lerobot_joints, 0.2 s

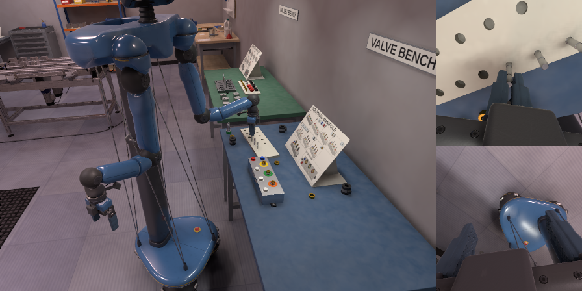R joints 97 -7 120 0 -113 0, 43 -513 114, 0 0 -100, -99 12 0, 94. L joints 39 4 101 0 -105 -39, 375 453 76, 0 0 -100, 0 -100 0, 9. Torso joints 806. Base. Camera 798 -1105 959, -33 79 -52, 93 37 -3
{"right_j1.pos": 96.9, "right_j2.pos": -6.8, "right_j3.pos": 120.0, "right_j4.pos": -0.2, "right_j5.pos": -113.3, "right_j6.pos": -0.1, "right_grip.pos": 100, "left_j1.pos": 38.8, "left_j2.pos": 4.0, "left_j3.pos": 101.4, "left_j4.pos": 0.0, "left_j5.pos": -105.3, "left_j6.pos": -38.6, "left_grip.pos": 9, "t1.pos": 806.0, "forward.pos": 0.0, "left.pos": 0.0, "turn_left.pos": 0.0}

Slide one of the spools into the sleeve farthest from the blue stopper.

{"right_j1.pos": 96.9, "right_j2.pos": -6.8, "right_j3.pos": 120.0, "right_j4.pos": -0.2, "right_j5.pos": -113.3, "right_j6.pos": -0.1, "right_grip.pos": 100, "left_j1.pos": 38.8, "left_j2.pos": 4.7, "left_j3.pos": 104.6, "left_j4.pos": 0.0, "left_j5.pos": -109.3, "left_j6.pos": -38.6, "left_grip.pos": 0, "t1.pos": 806.0, "forward.pos": 0.0, "left.pos": 0.0, "turn_left.pos": 0.0}
